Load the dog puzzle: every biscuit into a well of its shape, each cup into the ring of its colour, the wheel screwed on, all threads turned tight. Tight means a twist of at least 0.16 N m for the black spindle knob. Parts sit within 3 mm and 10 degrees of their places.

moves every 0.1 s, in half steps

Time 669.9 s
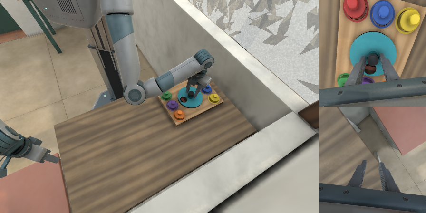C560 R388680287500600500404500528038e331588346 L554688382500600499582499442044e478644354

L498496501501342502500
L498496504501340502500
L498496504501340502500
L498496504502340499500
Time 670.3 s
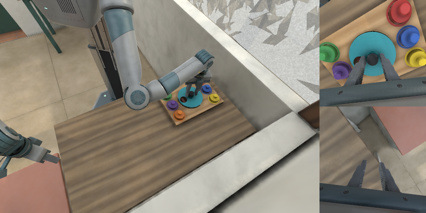C560 R388680287500600500404500528038e331588346 L555688382500600499597500526044e483628339

L497496502502340499500
L497496502502340499500
L497496502500340500500
L499496503500340500500
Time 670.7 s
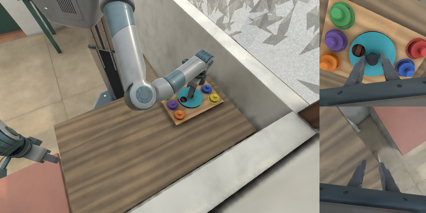C560 R388680287500600500404500528038e330588346 L554688381500600500551500586044e489613330

L499496503500340500500
L499496503500340500500
L497496502501340502500
L497494502500340500500
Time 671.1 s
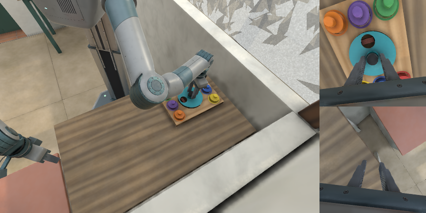C560 R388680287500600500404500528038e330588346 L555688382500600500456500590044e497597325

L497496502500340500500
L497496502500340500500
L499496503500340500500e559406501
L498496501500340500500
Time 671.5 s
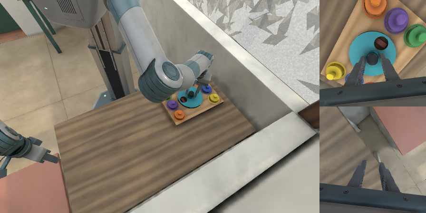C560 R388680287500600500404500528038e330588346 L554687381500600500403501523044e506582324

L499496503501340502500
L497496502501340502500
L498496501500340500500
L497496502500340500500
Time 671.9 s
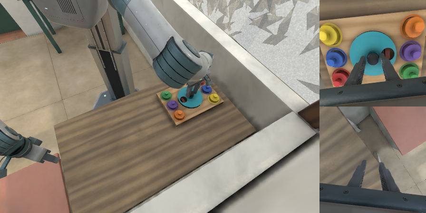C560 R388680287500600500404500528038e330588346 L555687381500600500421500439044e516568327

L497496502500338500500
L499496503500344500493
L499496503500384500500
L499496503500432500486
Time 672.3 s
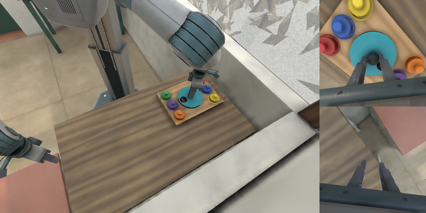C560 R388680287500600500404500528038e330588346 L555687381500600500485500401037e526557333

L497496502
L498496504500496500500
L498496504500540500500
L498496504500586500500
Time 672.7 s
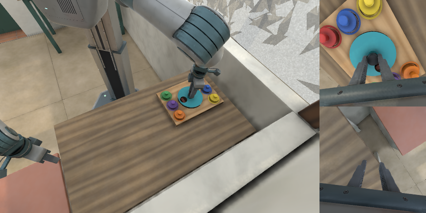C560 R388680287500600500404500528038e330588346 L555687381500600500500500400031e527556333

L498496504500624500490
L498496504500642500500e443568466
L498496504500650500500
L498496504500652500500
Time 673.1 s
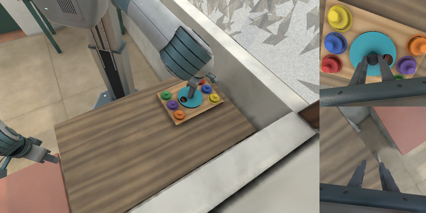C560 R388680287500600500404500528038e330588346 L555687381500600500434500425031e518565328

L498498504500652500500
L498498504500652500500
L498498504500652500500
L498498504500652500500
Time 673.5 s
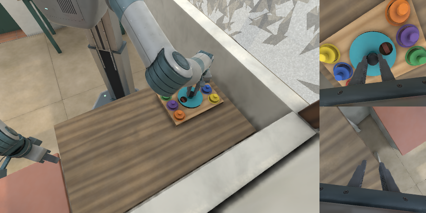C560 R388680287500600500404500528038e330588346 L554687381500600500400500499031e509578324

L498498504500652500500
L498498504500652500500
L498498504502652499500
L499498506502652499500
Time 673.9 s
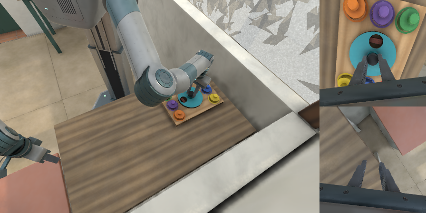C560 R388680287500600500404500528038e330588346 L554687381500600499425500566031e500592324

L499498506502652499500
L499498506502652499500
L498498504502652499500e449588527
L498498504502652499500
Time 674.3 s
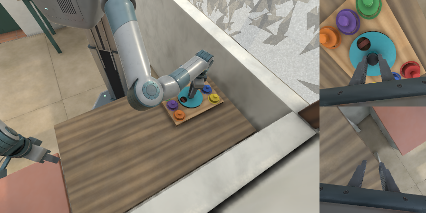C560 R388680287500600500404500528038e330588346 L554688381500600500509500600031e492607327

L499498503502652499500
L499498503502652499500
L499498503502652499500
L499498503502652499500
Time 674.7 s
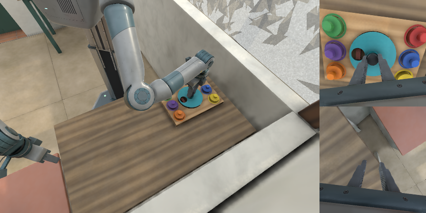C560 R388680287500600500404500528038e330588346 L554688381500600500579500561031e485621334

L499498503500654500500
L498498504500658500500
L499498503500658500500
L499498503500652500500
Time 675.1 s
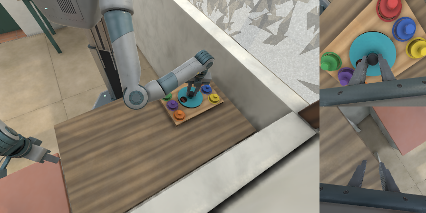C560 R388680287500600500404500528038e330588346 L554688381500600501600500493032e480636346

L498498504500614500500
L497498502498570501500
hold
hold
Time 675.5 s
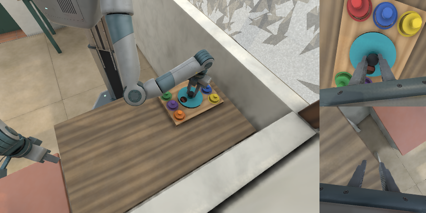C560 R388680287500600500404500528038e331588346 L555687382500600500579500439031e478644354

L497498502
hold
L497498502500502500513
hold
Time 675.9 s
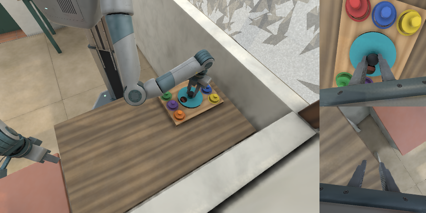C560 R388680287500600500404500528038e331588346 L555688382500600500578500438040e479644355

L497498502500502500500
hold
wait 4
L501496502
hold
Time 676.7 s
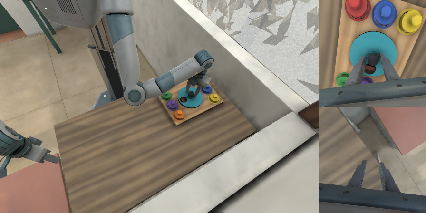C560 R388680287500600500404500528038e331588346 L554688381500600500578500437044e478644355

hold
hold
L499472503e506480477
L495450496e511456452
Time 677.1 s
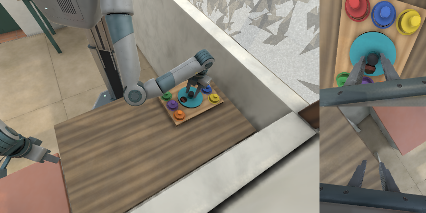C560 R388680287500600500404500528038e331588346 L555687381500600500578500437044e479644354

L478430460e490422410
L456428414e455412400
L438436375e417392387
L428448353e393392401
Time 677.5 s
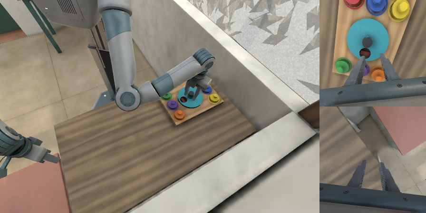C560 R388680287500600500404500528038e331588346 L548676368500600500578500437044e474631340

L421462343e380400419
L422470341
L422478341
L425480346
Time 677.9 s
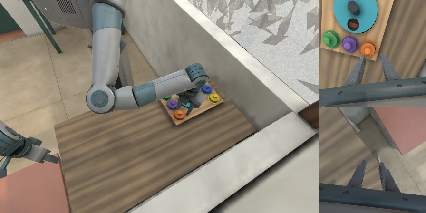C560 R388680287500600500404500528038e330588346 L536672342500600501578501437044e456617329

L436486372
L450490404
L469494444
hold
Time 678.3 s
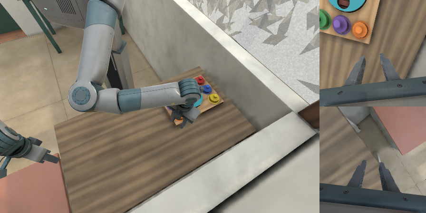C560 R388680287500600500404500528038e330588346 L529671327500600501578501437044e445610327

hold
hold
hold
hold
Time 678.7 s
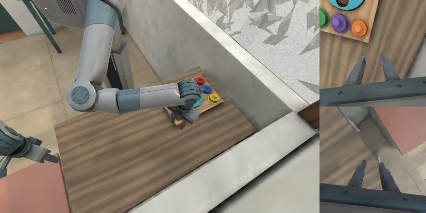C560 R388680287500600500404500528038e330588346 L529671326500600500578500437044e444610327

hold
hold
hold
hold
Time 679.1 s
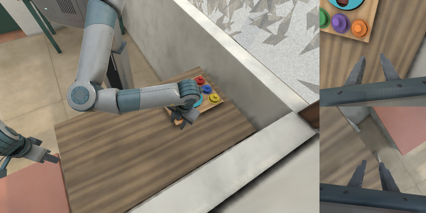C560 R388680287500600500404500528038e330588346 L528671326500600500578500437044e444610327

hold
hold
hold
hold
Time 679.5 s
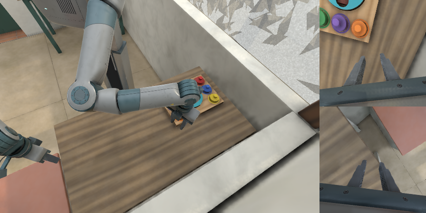C560 R388680287500600500404500528038e330588346 L528671326500600500578500437044e444610327

done
